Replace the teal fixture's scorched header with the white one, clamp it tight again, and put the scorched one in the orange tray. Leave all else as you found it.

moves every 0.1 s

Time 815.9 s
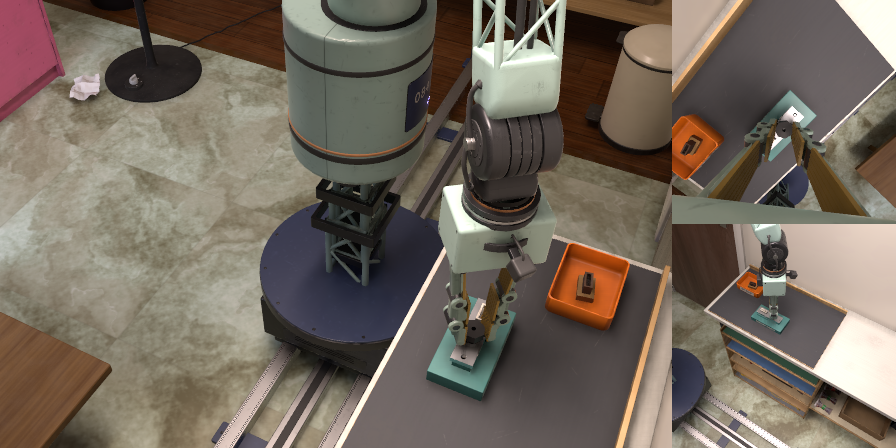C546 R551724418500600500401500485030e542530463

R500500500500540500500
R500500500500540500500
R500500500500540500500
R500500500500539500500
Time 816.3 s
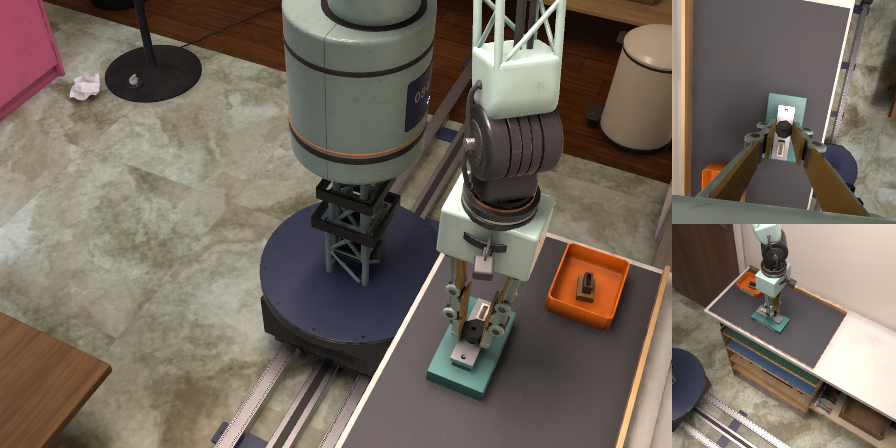C546 R551724418500600500414500551030e542530463

R500500500500539500500
R500500500500540500500
R500500500500540500500
R500500500500541500500
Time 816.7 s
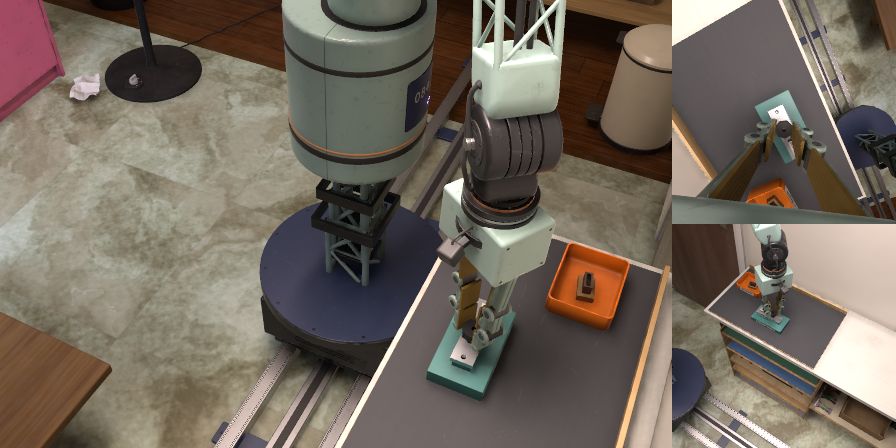C546 R551724418500600500458500591030e542530463

R501500500500541500500
R501500500500541500500
R500500500500540500500
R500500500500539500500
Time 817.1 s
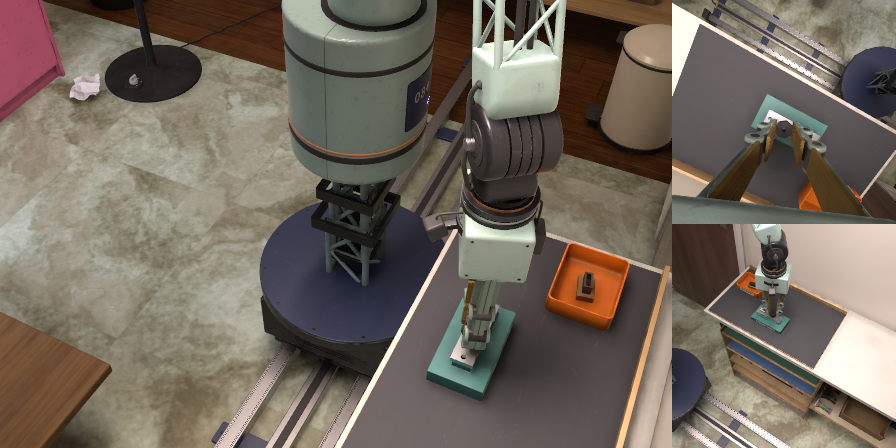C546 R551724418500600500511500599030e542530463

R500500500500540500500
R501500500500540500500
R501500500500539500500
R500500500500539500500
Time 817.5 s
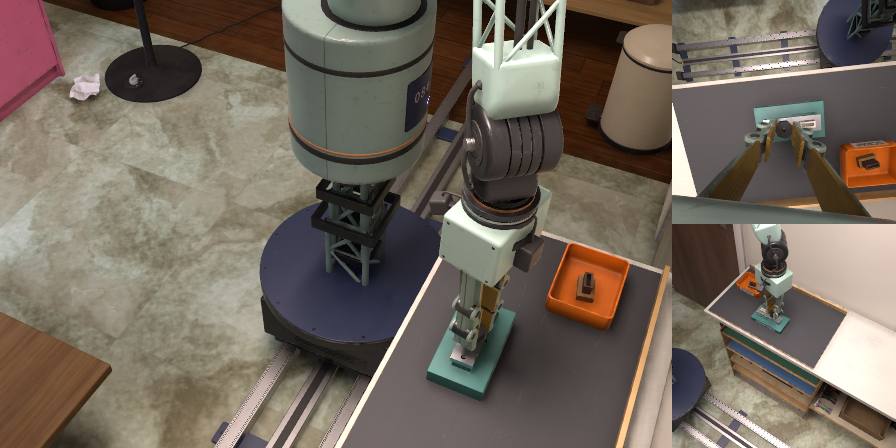C546 R551724418500600500565500576030e542530463

R500500500500539500500
R500500500500527500500
hold
hold
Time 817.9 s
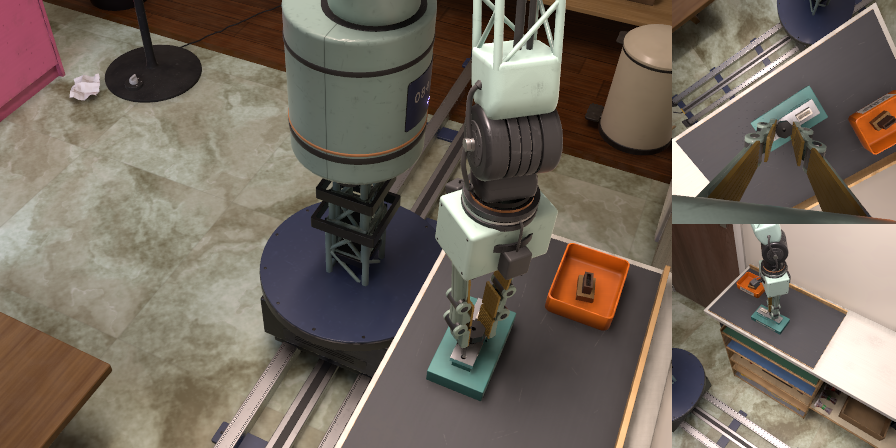C546 R551724418500600500592500539030e542530463

hold
R500500500500500500510
hold
hold
hold
